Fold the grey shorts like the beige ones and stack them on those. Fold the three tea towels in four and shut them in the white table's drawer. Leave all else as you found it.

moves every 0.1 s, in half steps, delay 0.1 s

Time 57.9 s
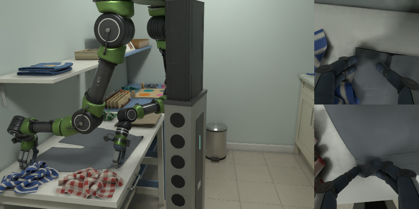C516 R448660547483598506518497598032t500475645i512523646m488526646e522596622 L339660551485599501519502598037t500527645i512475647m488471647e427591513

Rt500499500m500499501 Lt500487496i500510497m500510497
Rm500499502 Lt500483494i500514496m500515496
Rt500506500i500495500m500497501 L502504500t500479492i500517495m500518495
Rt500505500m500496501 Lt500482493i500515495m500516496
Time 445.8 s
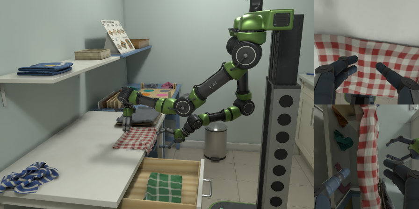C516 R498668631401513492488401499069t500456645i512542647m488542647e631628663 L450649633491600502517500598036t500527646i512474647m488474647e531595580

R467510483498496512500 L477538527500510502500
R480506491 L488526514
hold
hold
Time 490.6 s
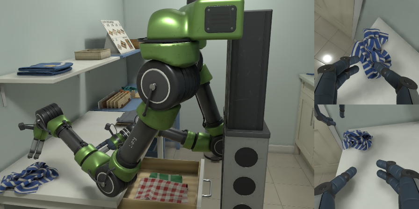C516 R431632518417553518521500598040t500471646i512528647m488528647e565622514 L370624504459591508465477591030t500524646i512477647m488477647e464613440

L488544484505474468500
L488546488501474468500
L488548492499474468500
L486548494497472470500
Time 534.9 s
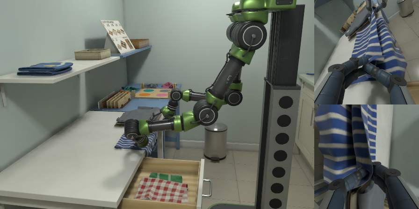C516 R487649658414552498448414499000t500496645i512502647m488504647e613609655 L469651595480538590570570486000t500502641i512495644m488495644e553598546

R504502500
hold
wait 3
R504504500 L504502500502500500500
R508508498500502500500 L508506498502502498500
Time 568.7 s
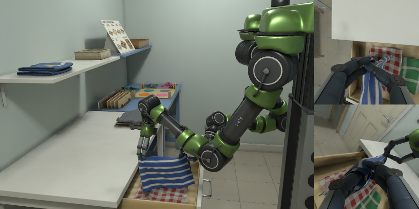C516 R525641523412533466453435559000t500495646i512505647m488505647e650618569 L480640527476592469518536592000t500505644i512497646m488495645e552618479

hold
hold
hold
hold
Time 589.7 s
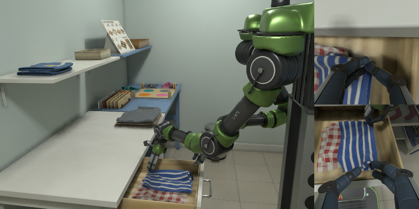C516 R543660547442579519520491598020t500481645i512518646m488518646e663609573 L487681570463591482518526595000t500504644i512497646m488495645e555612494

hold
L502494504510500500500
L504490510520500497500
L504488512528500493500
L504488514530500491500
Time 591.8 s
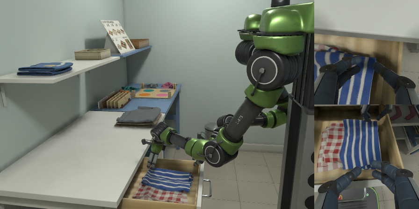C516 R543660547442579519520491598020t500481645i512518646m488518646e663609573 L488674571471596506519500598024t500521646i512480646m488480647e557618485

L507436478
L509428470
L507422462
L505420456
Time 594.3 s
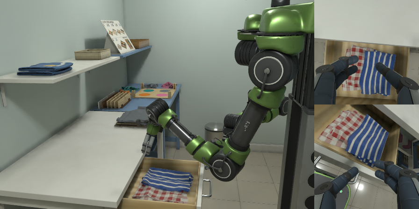C516 R554659541434572520474453584033t500474645i512524646m488524646e652607599 L485637536469595506521500598036t500527646i512474647m488474647e561623470

R527512479528468499500 L488482438498506510500
R527512479528470499500 L488482438498506510500
R525512479528470499500 L488482438498506510500
R527512479526470497500 L488482436498506508500
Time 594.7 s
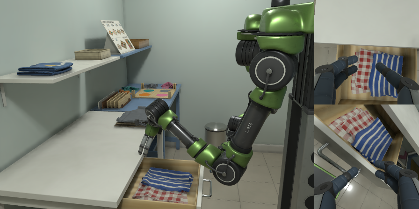C516 R558661537430569519460440569034t500474645i512525646m488525646e641608608 L482634526464593506524502597036t500527646i512474647m488474647e562624466

R527512479526468497500 L488482436498506508500
R527512479526468497500t500499500i500501500m500501500 L488482436498506508500t500502500i500498500m500498500
R525518479528470499500 L488486428500506510500
R523528481528470499500 L486488420500506510500
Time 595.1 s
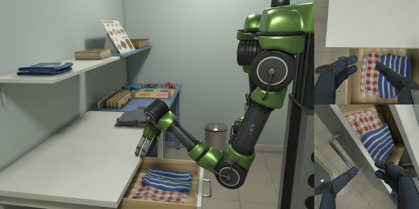C516 R562664534428567516448432551035t500473645i512525646m488525646e629610612 L480631515460591507527504596038t500528646i512473647m488473647e564625462

R521536481528470499500 L483492410498506510500
R519540481526468497500 L483494404498506510500
R519542481526468497500 L483494402498506510500
R519542481526470497500 L485494402498506510500
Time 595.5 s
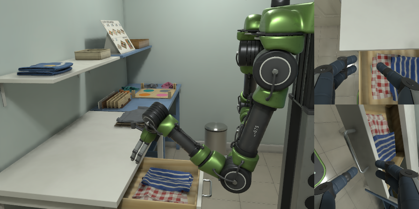C516 R566670531425565513440426529035t500473645i512526646m488526646e620613611 L477630500455589509531506595040t500529646i512472647m488472647e566626457

R516538486522474499500 L487496416498506508500
R512528488518480499500 L490496436498504506500
R508518494 L493498462
L497498482
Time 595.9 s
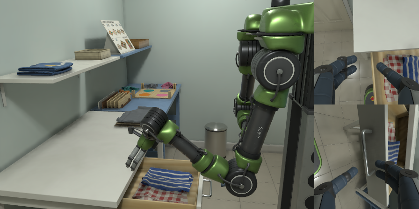C516 R568676529424564510437423510036t500473645i512526646m488526646e615615608 L474629487451587510533508594040t500529646i512472647m488472647e567627454

hold
hold
hold
hold
R490506500
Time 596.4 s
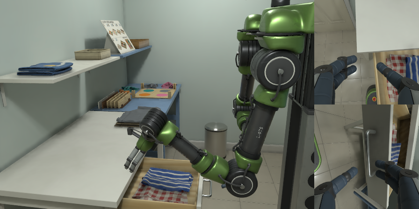C516 R568676529424564510436423509036t500473645i512526646m488526646e615615608 L474629486451587509533509594040t500529646i512472647m488472647e567627454

R480514501
R470520503t500504499i500497499m500497499
R466522503t500502500i500498500m500498500
R466522503t500505499i500496499m500496499
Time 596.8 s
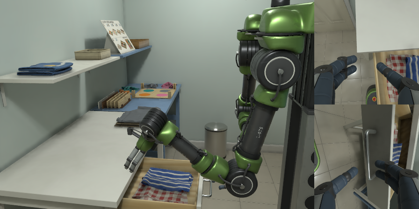C516 R564679529424564510436423509032t500475645i512524646m488524646e620616606 L474629486451587509533509594040t500529646i512472647m488472647e567627454

R470520503t500502501i500498501m500498501
R478514501t500504500i500497500m500497500
R484510500t500511497i500492498m500492498
Rt500499500i500500501m500500501
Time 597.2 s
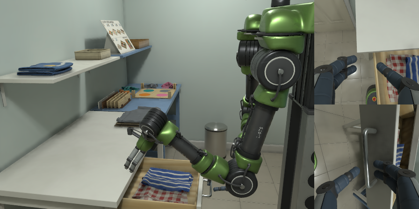C516 R559682529424564510436423509022t500480644i512520646m488520646e625617602 L474629486451587509533509594040t500529646i512472647m488472647e567627454

Ri500502501m500502501
Rt500494502
Rt500501501i500498500m500498500
Rt500506499i500494499m500494499
Rt500503500i500497500m500497500
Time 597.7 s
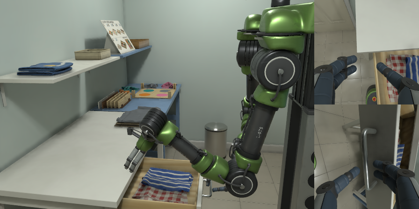C516 R559683529424564510436423509024t500479645i512520647m488520647e626617602 L474629486451587509533509594040t500529646i512472647m488472647e567627454

Rt500507498i500495499m500494499
Rt500513495i500490497m500490497
Rt500500501i500499500m500499500
Rt500505498i500495498m500495498
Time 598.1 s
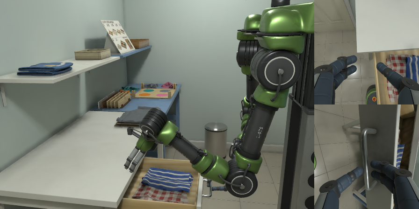C516 R559683529424564510436423509007t500488643i512512645m488512645e625617602 L474629486451587509533509594040t500529646i512472647m488472647e567627454

Rt500512495i500491497m500491497
Rt500517492i500486495m500486495
Rt500518491i500486494m500486494
Rt500518491i500486494m500486494
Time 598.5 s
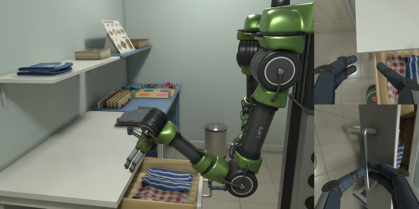C516 R559683529424564510436423509003t500490642i512510644m488510645e625617602 L474629486451587509533509594040t500529646i512472647m488472647e567627454

Ri500486494m500486494
Rt500511495i500489495m500489495
Rt500505499i500493498m500492497
Rt500504499i500495498m500494497
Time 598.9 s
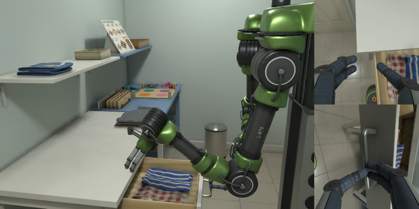C516 R559682529424564510436423509000t500494641i512507644m488507644e625617602 L474629486451587509533509594040t500529646i512472647m488472647e567627454

Rt500500501i500498500m500497499
Rt500496503i500501501m500501501
Ri500503501m500503501
Rt500496502
Rt500498501
R494500500t500501500i500500501m500499501
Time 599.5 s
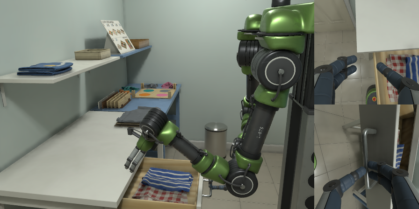C516 R559682529424564510436423509004t500489644i512511645m488511645e625617602 L474629486451587509533509594040t500529646i512472647m488472647e567627454

R490498502502500502500
R484498502502500504500
R476498505502500506500t500503499
R468500505500500506500i500499499m500499499
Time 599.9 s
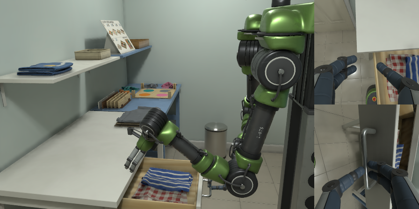C516 R558682530423563511437423508005t500488644i512510646m488510646e626617601 L474629486451587509533509594040t500529646i512472647m488472647e567627454

R462500507500500508500t500503499
R456502509500500510500
R450502509502500510500
R444502512502500512500
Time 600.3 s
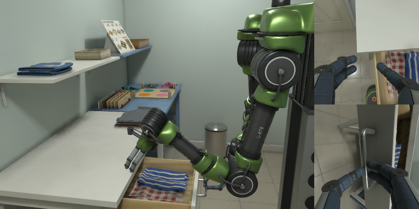C516 R552682531421560511441420508006t500487644i512510645m488509645e630617598 L474629486451587509533509594040t500529646i512472647m488472647e567627454

R438500512502500512500
R434500512500500514500t500507498i500499500m500499500
R434498510500500514500t500509497i500498500m500498500
R436498512502500516500t500510497i500498500
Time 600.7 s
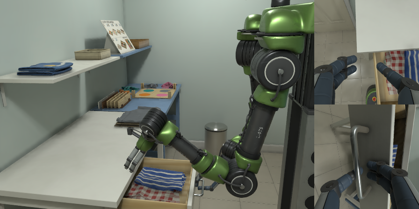C516 R541683533417554511446416507006t500484645i512508644m488506644e633619592 L474629486451587509533509594040t500529646i512472647m488472647e567627454

R434498512502500514500t500511496
R432498512502500514500i500499500m500501500
R432498512500500514500t500511496m500501500
R430498512500500514500i500499499m500501500
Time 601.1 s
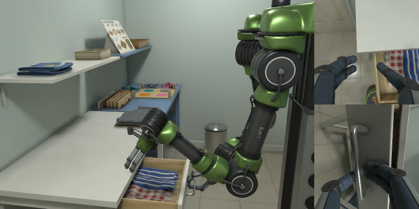C516 R531683535413547512453412506000t500487644i512504643m488503642e634621585 L474629486451587509533509594040t500529646i512472647m488472647e567627454

R430498512500500514500t500511496m500501501
R432498512502500512500t500511495i500499500m500500501
R432496510502500512500t500511496
R432498510502500512500t500511496i500499501m500501502
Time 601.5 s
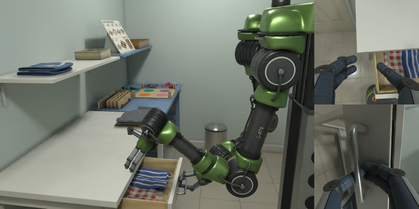C516 R521683537409540513460408505000t500491643i512501641m488500641e633623578 L474629486451587509533509594040t500529646i512472647m488472647e567627454

R430498512500500512500t500511495m500500501
R430496512500500512500t500512495i500497500m500499501
R430496512500500510500t500512494i500496499m500497500
R430496512500500508500t500513494
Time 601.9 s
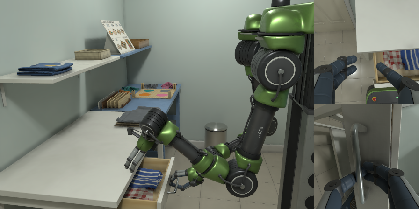C516 R510684539407534513466406504000t500493643i512501643m488500642e629625572 L474629486451587509533509594040t500529646i512472647m488472647e567627454

R430496510500500506500t500514494i500495498m500496499
R432496510500500506500t500514493m500495498
R434496510500500506500t500515493i500494497
R436494510500500506500t500516492i500493497m500494497
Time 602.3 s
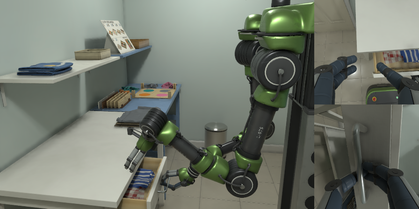C516 R500684541406532513469405504000t500494643i512501643m488500642e623627567 L474629486451587509533509594040t500529646i512472647m488472647e567627454

R440494510500500506500m500493497
R444494508t500517491i500492496m500492497
R448494508500498506500i500491496
R458494505t500518490i500491495m500491496
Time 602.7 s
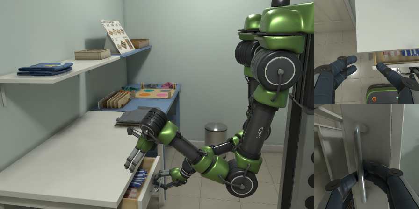C516 R491684543405530513471404504000t500495642i512500643m488500642e617628564 L474629486451587509533509594040t500529646i512472647m488472647e567627454

Rt500519489i500490495m500491495
Rm500490495
R492494498500500502500
hold
Rt500518489i500491495m500491495
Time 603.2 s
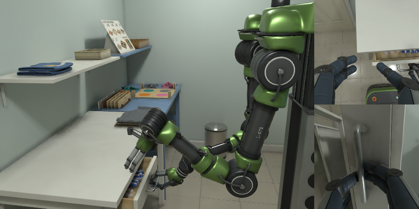C516 R489684543405529513471404503000t500495642i512500642m488499642e615628563 L474629486451587509533509594040t500529646i512472647m488472647e567627454

R502500500500500500500m500492495
hold
Rt500517489i500492495
Rt500516490m500492496
R502498500m500492496
Rt500514491i500493496m500494496
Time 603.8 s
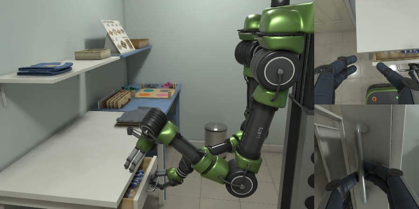C516 R488684543405529513471404503000t500496641i512501642m488500642e615628563 L474629486451587509533509594040t500529646i512472647m488472647e567627454

R498498500t500508495i500498499m500498499
R494500502500500502500t500502498i500502501m500503501
R490500502t500496501i500507503m500507503
R486500502500500504500t500506497i500498499m500499500
R482500503t500516491i500491496m500492497
R480500505500500504500t500518490i500489495m500491496
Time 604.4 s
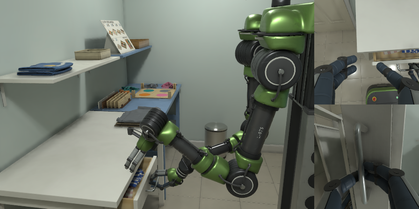C516 R488684543405528513472404503000t500494641i512502642m488501641e615628563 L474629485451587509533509594040t500529646i512472647m488472647e567627454

R478496505500500504500m500491496
R480494505500500506500
R480494503m500491496
R480494503500500506500
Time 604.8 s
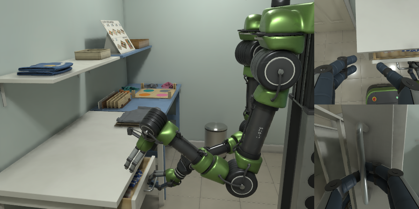C516 R486685544404526513474404503000t500496640i512500642m488500641e613628562 L474629486451587509533509594040t500529646i512472647m488472647e567627454

R480494503t500516491
R480494503500500506500t500517492i500490496m500490496
R480494503
R480494505500500506500i500490495
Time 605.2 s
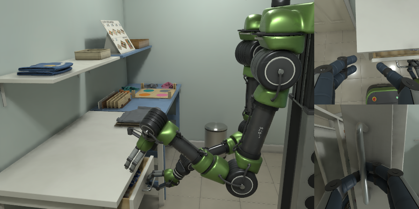C516 R483685544404524513476403503000t500496641i512500643m488500642e611629562 L474629486451587509533509594040t500529646i512472647m488472647e567627454

R478494505
R478496503500500506500
R480496503
R480494503502500506500
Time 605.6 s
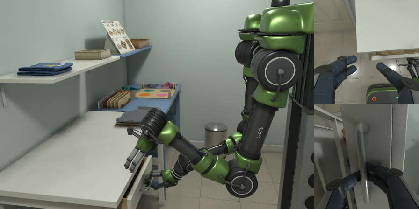C516 R481685545403522514478403503000t500497641i512500643m488500642e610629561 L474629486451587509533509594040t500529646i512472647m488472647e567627454

R480494503
R480494503
R480494503500500506500
R480494503
